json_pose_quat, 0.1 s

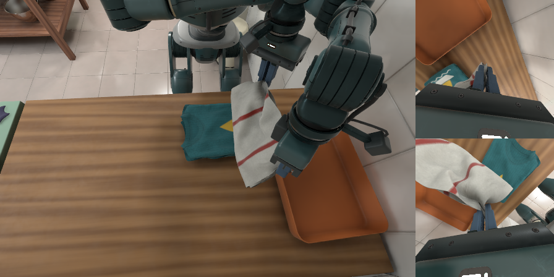R 429 114 291, 14 2 -99, -68 -73 -11, 5. L 641 115 289, 23 2 -97, 71 -69 15, 6. Base. Camera 739 -55 665, -41 6 -91, 7 100 3
{"right": {"position": [0.429, 0.114, 0.291], "rotation": [0.034, -0.927, 0.368, -0.061], "gripper": 0.005}, "left": {"position": [0.641, 0.115, 0.289], "rotation": [0.036, 0.912, 0.395, 0.109], "gripper": 0.006}, "base": [0.000, 0.000, 0.000]}

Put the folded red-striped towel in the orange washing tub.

{"right": {"position": [0.428, 0.114, 0.291], "rotation": [0.034, -0.927, 0.369, -0.061]}, "left": {"rotation": [0.037, 0.911, 0.395, 0.110], "gripper": 0.005}, "base": [0.001, 0.027, -0.001]}
